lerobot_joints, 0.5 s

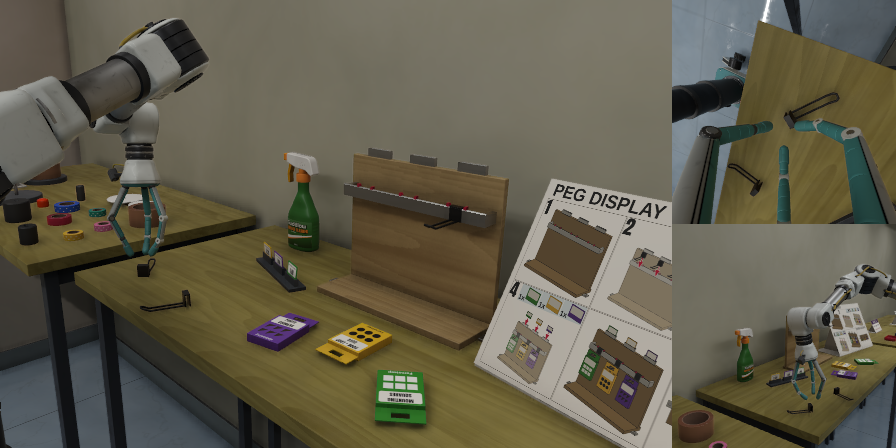R joints 113 -15 -110 88 122 -76 97, 410 216 63, -11 -16 -98, 99 -11 -10, 37, tips 0 -25 199, 21 12 200, -21 12 199. Torso joints 397. Base. Camera -67 -1004 485, 63 73 -27, 76 -65 1
{"j1.pos": 113.2, "j2.pos": -15.1, "j3.pos": -109.9, "j4.pos": 87.8, "j5.pos": 121.6, "j6.pos": -75.8, "j7.pos": 97.4, "grip.pos": 21, "thumb_x.pos": 0.0, "thumb_y.pos": -25.4, "thumb_z.pos": 199.4, "index_x.pos": 21.4, "index_y.pos": 12.3, "index_z.pos": 199.6, "middle_x.pos": -21.3, "middle_y.pos": 12.3, "middle_z.pos": 199.1, "t1.pos": 397.4, "forward.pos": 0.0, "left.pos": 0.0, "turn_left.pos": 0.0}

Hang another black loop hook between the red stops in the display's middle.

{"j1.pos": 111.9, "j2.pos": -16.2, "j3.pos": -111.8, "j4.pos": 87.4, "j5.pos": 120.7, "j6.pos": -73.8, "j7.pos": 98.0, "grip.pos": 21, "thumb_x.pos": 0.0, "thumb_y.pos": -25.8, "thumb_z.pos": 199.4, "index_x.pos": 21.5, "index_y.pos": 12.3, "index_z.pos": 199.5, "middle_x.pos": -21.4, "middle_y.pos": 12.3, "middle_z.pos": 199.0, "t1.pos": 397.1, "forward.pos": 0.0, "left.pos": -0.1, "turn_left.pos": 0.0}
